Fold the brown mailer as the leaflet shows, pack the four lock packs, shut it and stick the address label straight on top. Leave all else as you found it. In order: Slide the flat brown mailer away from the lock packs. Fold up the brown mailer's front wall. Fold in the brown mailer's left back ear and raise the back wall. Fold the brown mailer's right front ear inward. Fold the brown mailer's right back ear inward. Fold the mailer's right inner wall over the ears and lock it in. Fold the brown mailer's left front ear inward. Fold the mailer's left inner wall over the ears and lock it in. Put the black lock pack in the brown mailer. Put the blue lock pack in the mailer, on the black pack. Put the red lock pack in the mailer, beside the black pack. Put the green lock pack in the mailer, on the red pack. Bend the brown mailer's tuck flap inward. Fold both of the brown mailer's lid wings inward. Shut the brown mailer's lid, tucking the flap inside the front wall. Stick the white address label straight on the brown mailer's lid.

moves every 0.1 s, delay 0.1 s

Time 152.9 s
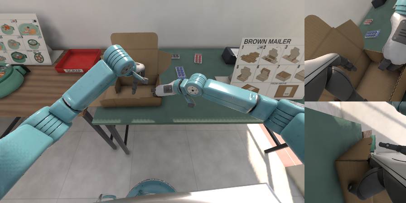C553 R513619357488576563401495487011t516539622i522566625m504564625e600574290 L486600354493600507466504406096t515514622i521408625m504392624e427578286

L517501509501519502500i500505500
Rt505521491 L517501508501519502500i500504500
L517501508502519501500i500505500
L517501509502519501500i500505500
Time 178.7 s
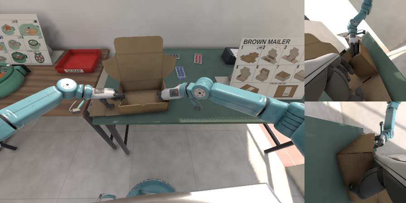C552 R519622354486578561401494485003t514539622i521558623m505558624e605573288 L456622339536593510413537469024t516480606i516425608m506457574e389570267

L457495512500487511500
L452495516500487513500e484476494
L450496516500487513500e487477495
L449498516500487513500e490481495
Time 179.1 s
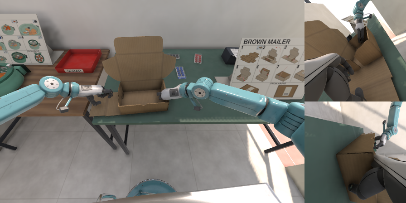C552 R519622353486578561401494485003t514540622i521558623m505558624e605573288 L436620344518597515415523452024t516480606i516425608m506457574e382561264

L453500515500488512500
L471501510500492508500
L489501505
hold
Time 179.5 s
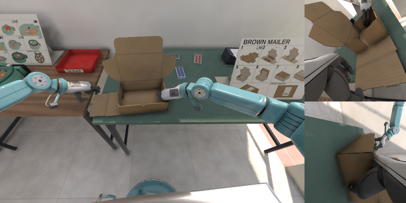C552 R519622354486578561401494485003t514539622i521558623m505558624e605573288 L423620348504598517419513442024t516481606i516425608m506457574e380558263

hold
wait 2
L500518502
L501533502
L502532501
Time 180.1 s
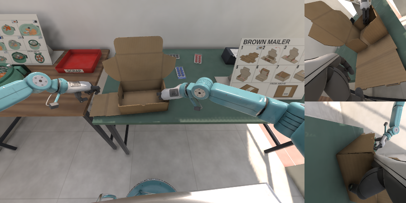C552 R519622354486578561401494485003t514539622i521558623m505558624e605573288 L423624349504599517419513443024t516480606i516425608m506457574e382561264

L503520501
L505510501
L508507501
L511506502
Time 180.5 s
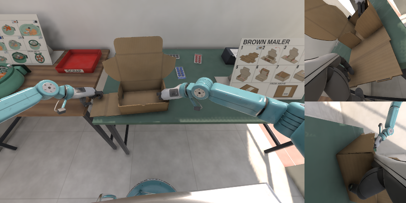C552 R519623354486578562401494485003t514540622i521558623m505558624e605573288 L424630349504598517419513442025t516481606i516426607m506457574e383563265

L510505501
L507501501
L506498500t501499500
L505495501t502499500i500498502
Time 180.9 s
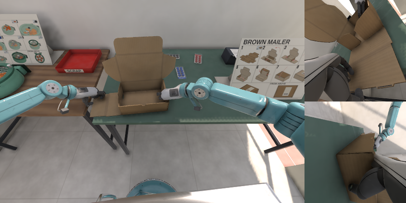C552 R519622354486578561401494485003t514539622i521558623m505558624e605573288 L426630349504598517419513442025t515481606i517427607m506457574e384564265

L505492502500500500500
L505491502t503498499i500501500
L507490502i500501499e498492502
L510484502500502498500t503497498e497491502
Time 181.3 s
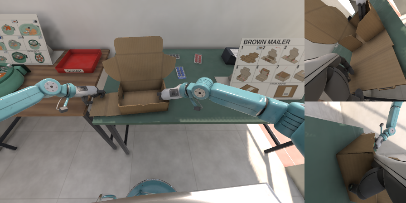C552 R519622354486578561401494485003t514539622i521558623m505558624e605573288 L427627349504598517419513442026t515482607i517426608m506457574e383561265

L514478502501503497500
L518476503501504498500t504496498
L522476503501504498500
L524479503500505499500t505496499
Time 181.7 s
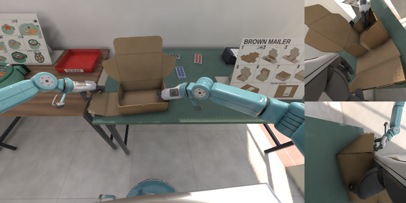C552 R519622354486578562401494485004t514539622i521558623m505558624e606573288 L430618349506598518418515446025t516482606i517426607m506457574e382558265

L524481503500506500500
L523481503499506500500
L521482503499505501500
L514489502499503501500t501499500
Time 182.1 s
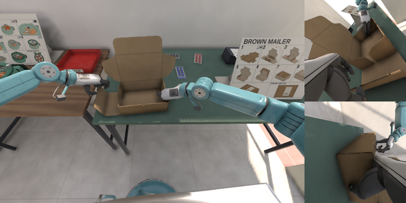C552 R519622353486578562401494485004t514539622i521558623m505558624e605573288 L440608350508598518413516453023t519479606i517426607m506457574e384555270

hold
Lt500499500
Lt499500500
hold
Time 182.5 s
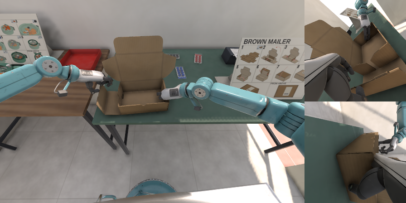C552 R519622353486578561401494485003t514539622i521558623m505558624e605573288 L442606350508598517412515455023t519479606i517426607m506457574e385554271

L507497502500501500500t499500500
L518489504499503501500t498500500
L527483505499504502500e511488516
L531483505498503503500t498500500
L533487505498503503500
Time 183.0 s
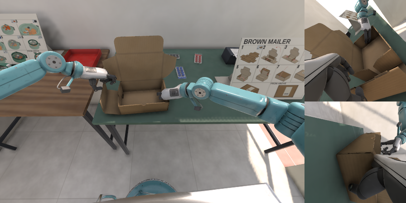C552 R519622353486578561401494485003t514539622i521558623m505558624e605573288 L448602351507598516410514458024t517480606i517426607m506457574e387552274

L534491505498504504500
L535495505498504505500
L536498505498505505500
L528501504498504504500
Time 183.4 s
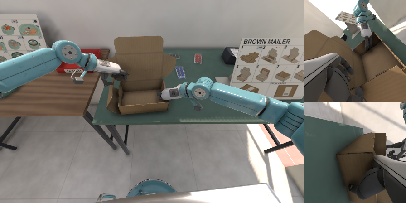C552 R519622354486578561401494485003t514539622i521558623m505558624e605573288 L464598353501599513407506463024t516480606i517426607m506457574e398549285

L514501503t501500500
L495494501499499499500
L477481499498495495500e482491489
L464473497497493493500
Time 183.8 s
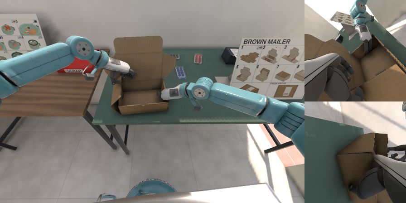C552 R519622353486578561401494485003t514539622i521558623m505558624e605573288 L468597353500599511406504465024t516480606i517426607m506457574e400548287

L458473496496492493500t502501501
L455481495496492493500t500501500
L452490494496492493500
L461497495496494495500t499500500
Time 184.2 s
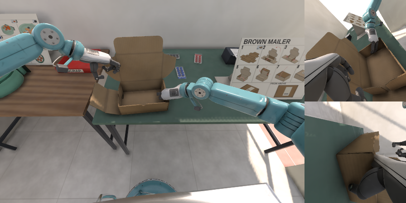C552 R519622353486578561401494485003t514539622i521558623m505558624e605573288 L450585350510599507413512453025t517481606i517426607m506457574e386545275

L480500498
hold
L501501502500500500500
hold
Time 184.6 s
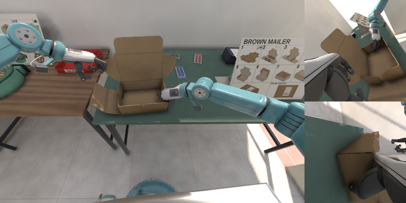C552 R519622353486578561401494485003t514539622i521558623m505558624e605573288 L442585349513599505415513449025t516481607i517426607m506457574e384546273

L500501502
Lt500501504i499496506m500500504
Lt502509513i500487515m499497521
Lt501520517i501476516m498476542
Lt497527511i503475508m498445543
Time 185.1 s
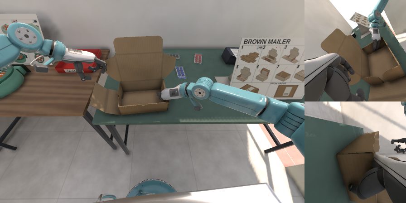C552 R519622353486578561401494485003t514539622i521558623m505558624e605573288 L442585349513599505415514449035t518486616i516416620m506456589e384546273

Lt500521504i505485502m499448527
Lt499510500m500463508
Lt499504499i502498500m500483500
hold
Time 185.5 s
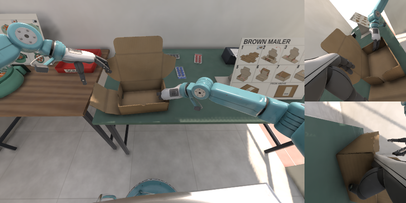C552 R519622353486578561401494485003t514539622i521558623m505558624e605573288 L442585349513599505415514449096t517511624i520395624m504402626e384546273

L497503500t499496501i500502501m500502500
L483510492501499498500t500490501i500508501m500510500e488501484
L468517482502498497500t500485501i500511501m500512500
L458521477502497496500t500488500i500512500m500511500
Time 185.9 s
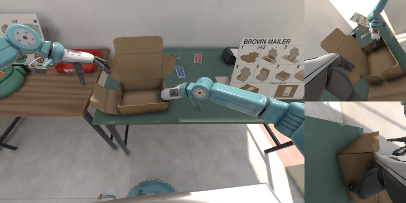C552 R519622353486578561401494485003t514539622i521558623m505558624e605573287 L438587346514599506416515449088t515504625i521401626m504402626e380547266

L458523477501497496500t500490500i500511500m500512500
L461522483501496497500t500489500i500512500m500512500
L466522489500495499500t500487500i501512500m500512500
L473527494500495500500t500489500i501511500m500512500
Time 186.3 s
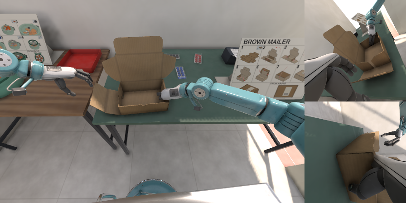C552 R519622354486578561401494485003t514539622i521558623m505558624e605573288 L421596338519598510419521445058t515489625i521416625m504417626e373550253

L481534495500496500500t500491500i500510500m500505500
L492540496t500498500i500505500m500506500
L503542498501499498500t500497500i500504500e503513500
L517536502505501493500t500497499i500503499m500503499
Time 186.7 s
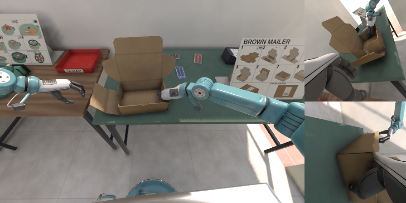C552 R519622354486578561401494485003t514539622i521558623m505558624e605573288 L415608335518598511422521441039t515480625i521426625m504425626e373553250

L526524505508504490500t500499500i500501500m500501500
L529505508507507489500
L527487510506509489500
L528479510506510490500
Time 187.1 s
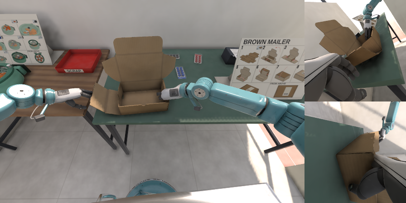C552 R519622354486578561401494485003t514539622i521558623m505558624e605573288 L424618337531593517423535448036t515479625i521428625m504428625e376561252

L529480509505511491500t500499500
L531483510504510491500e511507518
L533486510504509491500e513508519
L536490509503508492500e515510518
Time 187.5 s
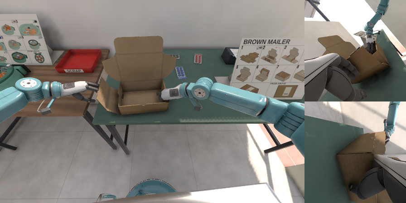C552 R519622354486578561401494485003t514539622i521558623m505558624e605573288 L437609340546587519422550463035t515479625i521428625m504428626e380564258

L537493509503507493500m500499500e517510518
L538498510501506496500e518508520
L538502510501505499500e519507520
L532506509502504502500e516505517
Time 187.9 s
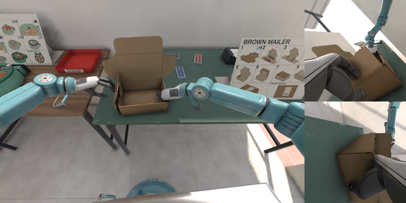C552 R519622354486578561401494485003t514539622i521558623m505558624e605573288 L452605344556581516424559473035t515478625i521429625m504428626e387568266

L524508509504504505500e513501514
L518511508505504510500i500497501
L513512507506503514500i500497501
L509511506507502516500
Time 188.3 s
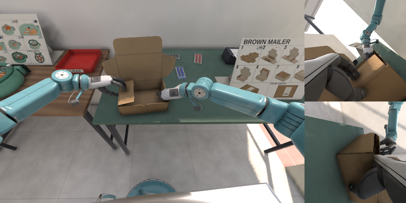C552 R519622354486578561401494485003t514539622i521558623m505558624e605573288 L463607347552584517418554481036t515479625i521428625m504428626e393569273

L507511506508502517500i500499500
L506512505509500517500
L505513505511499515500t500495499i500500499
L504514505513498514500i500501499
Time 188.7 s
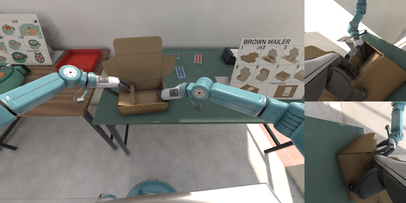C552 R519622354486578562401494485003t514539622i521558623m505558624e605573288 L465611349531591526407535488040t515482625i521426626m504428625e393564276

L503515505514498512500t499493499i499502500
L502516505515497511500t500494499i500502500m500501499e497491501
L502518505516497510500t500489498i500506499m500503499e498491502
L501520504517498509500t502485498i500509499m500505499e499498500
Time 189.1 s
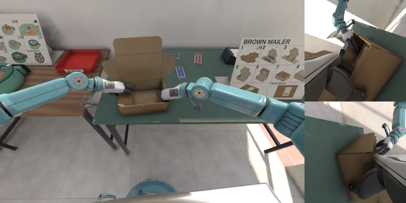C552 R519622354486578562401494485003t514539622i521558623m505558624e605573288 L465617352511587548402518490039t515481624i521427625m504428625e391559277

L502521503516499507500t502485497e501511496
L503515502510500504500t502487498i500504499
Lt502492499i500499500m500499500
Lt503495499i500497500
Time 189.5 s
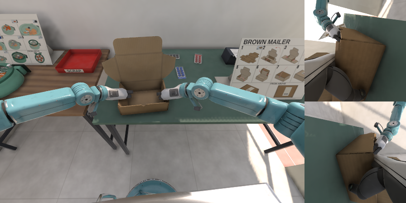C552 R519622354486578562401494485003t514539622i521558623m505558624e605573288 L464622353503577563401511491029t514478624i521433624m504433624e392562276

Lt503496500i500497501m500498501
Lt503497500i500498501m500498501
Lt502497500i500498500
Lt502497500i500499500
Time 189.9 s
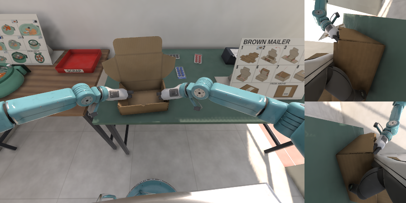C552 R519622354486578562401494485003t514539622i521558623m505558624e605573288 L465622353503577563401511492036t514481624i521429625m504430625e392562276

L500503501t502489498i500504499m500501499
L498502501t503479495i500511497m500505498
L497502500499499501500t504468491i500518495m500508497
L497501500t504470491m500507498
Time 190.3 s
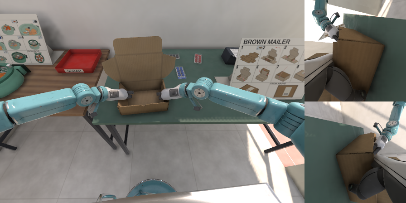C552 R519622354486578562401494485003t514539622i521558623m505558624e605573288 L464623353503577563401511492031t514478624i521431624m504432624e391562275

L498500500500500501500t504471490i499514496m500506498
L498500500500500501500t504472490i499514496m500505499
L497500500i499515496m500506499
L496500500500500500500t504473490i499516495m500507498
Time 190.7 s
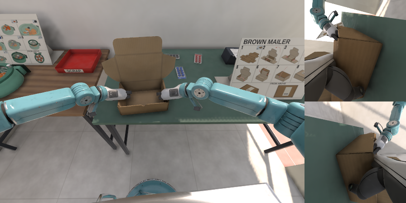C552 R519622353486578561401494485003t514539622i521558623m505558624e605573288 L462623353499578562401507490019t515471623i521436624m504438623e391562275

L495500500t504473490i499517495m500508498
L494499500501500501500t504473490i499517494m501509497
L494499501t505473490i500517494m501509497
Lt504473490i500518494m500510497
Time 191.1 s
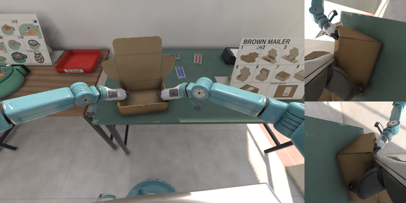C552 R519622353486578561401494485003t514540622i521558623m504559624e605573288 L461623352497579562401506489014t515468623i521438624m504439624e390562275

hold
Li498517493m500510496
L496503501
L496507501
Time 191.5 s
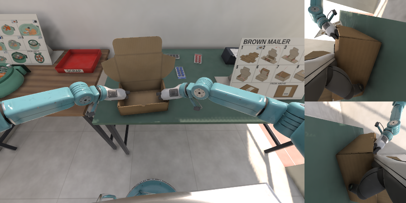C552 R519622353486578561401494485003t514540622i521558623m504559624e605573288 L461622352497579562401505488010t516466623i522440625m504441624e390562274

L496510501
L496513501
L496517501
L496521500t503474488i499514494m500506497
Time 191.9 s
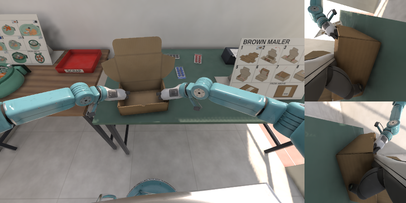C552 R519622354486578562401494485003t514540622i521558623m504559624e605573288 L461623353497579562401505488009t515466623i521442624m504442624e391563275

L496523500
hold
hold
L497522500503503499500m501504499
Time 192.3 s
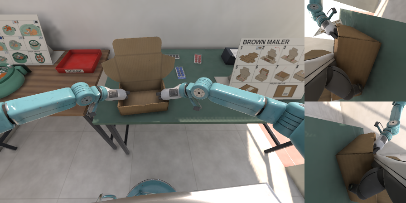C552 R518623354486578562401494485004t514540622i521558623m504559624e604573289 L461624353495580560401505486004t514465622i520446622m504445622e391563276

Lt505475490
hold
hold
L497523500t504478491i500507497m500502499
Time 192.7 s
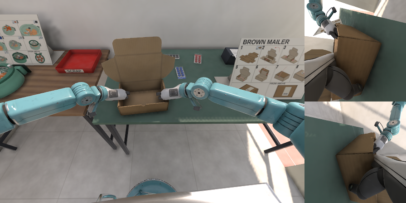C552 R519622354486578562401494485004t514540622i521558623m504559624e605573289 L461624353495580560401505486004t514465623i520446622m505445623e391563275

Lt504483494i500504498m500500499
Lt503486496i500502499m500499500
Lt503489497i500501500
Lt503490497i500499500m500499501
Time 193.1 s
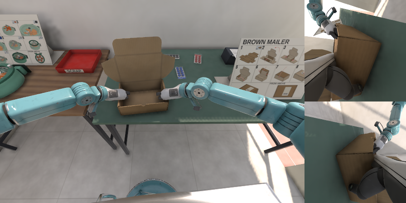C552 R518622354486578562401494485004t514540622i521558623m504559624e604573289 L461624353495580560401505486006t513466623i521446622m505444623e391563275

Lt503491498m500498501
Lt503492498i500498501
Lt503492498
L496521500t503492498
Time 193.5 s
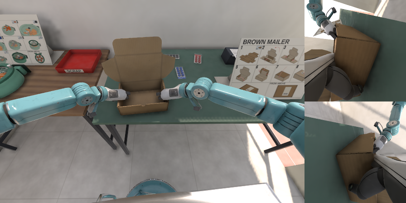C552 R519622354486578562401494485004t514540622i521558623m504559624e605573288 L461624353496580560401505487009t513467623i521444623m505442624e391563276

Lt503493498i500499500m500499500
R503515500502498500500
hold
hold
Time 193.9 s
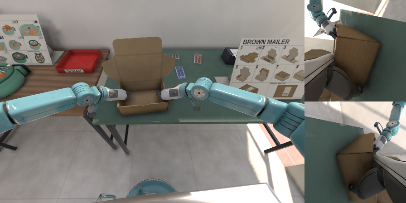C552 R519622354486578562401494485004t514540622i521558623m504559624e605573288 L461624353497580560401506487010t513468623i521444623m505442624e391563276

hold
R500502503500500500500 L500502503500500500500
hold
hold
L500503499
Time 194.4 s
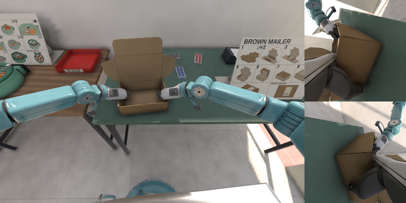C553 R519622353487579560401495486004t514540622i521558623m505559624e605572287 L461624353495581558401504486010t514467623i521443623m505441624e392562275

R499503499
hold
R500500500500500500500 L500500500500500500500
hold
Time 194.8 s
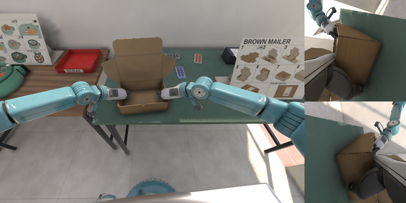C553 R519622354487578561401495486004t515540622i521558623m505559624e605573288 L461624353495581559401504486009t515467623i521443623m505441624e392562275

hold
Lm500501500
Rt503522491i499491497m500492497
Rt501510497i499496499m500497499 Lt501498500i500496501m500497501
Rt500499500i500501500m500501500 Lt500510501i500486502m499486502
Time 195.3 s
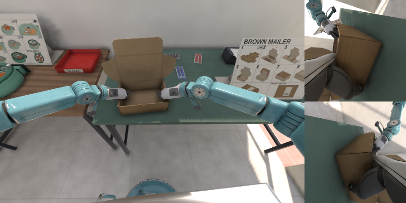C553 R519622354487578561401495486004t515539623i521559623m504559624e605573287 L461624353495580559401505486010t515467623i521442624m505442624e392562275

Lt500520501i500477502m499478501
Rt500499500i501502500m500502500 Lt500521501i500479501m500483501
Rt500499500i500502500m500502500 Lm500488500
Rt500497499i500504500m500504500
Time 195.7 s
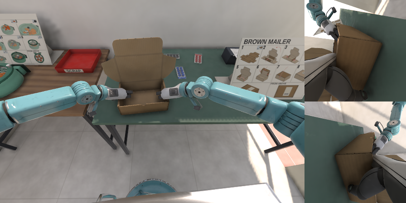C553 R519622354487578561401495486009t515537623i522561623m504561625e605573288 L461624353496580559401505486053t515487625i521418626m504420626e392562275

Rt500485500i500512501m500509500
Rt500480501i500518502m500515501
Rt500479502i500521502m500516501
Ri500513501m500512500
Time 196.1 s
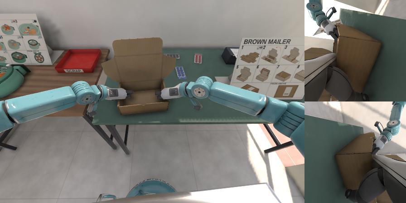C553 R519622354487578561401494486044t514518624i522579625m504576625e605573288 L461624353496580559401505486057t515489625i521417626m504417625e392562275

Rt501493500i500505500m500507500
Ri500499500
hold
Rt500499500
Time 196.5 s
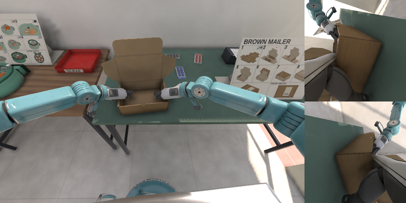C553 R519622354487578561401495486056t515512624i522584625m504583625e605573288 L461624353496580559401505486057t515489625i521417626m504417625e392562275

hold
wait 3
R501491499503498500500 L498493499504502499500
R502477497 L495480498504503499500
R502461496501499501500 L496466495501501499500
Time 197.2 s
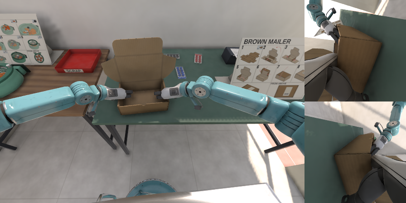C553 R519619353486577562401495484057t515511624i522583626m504583625e605572287 L461622353497579561401506488057t515489625i521417626m504417625e391562274

R501451496498501501500 L499456491497499500500
R502447495493504500500 L500459486491496499500
R503447492488507500500 L501467482486494499500
R505448489485508501500 L501475477483493498500
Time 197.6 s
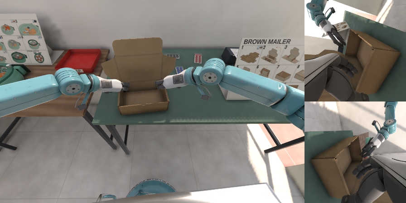C553 R520599351488581558401494488057t515511624i522583626m504583625e609565289 L460605348496583555401506484057t515489625i521417626m504417625e386554272

R506449486484509502500 L501480473482493498500
R507449484484509503500 L501484471481493497500
R507449483485509503500e504474504 L501486470481493497500
R508450483485509504500e504474503 L501486470482493496500
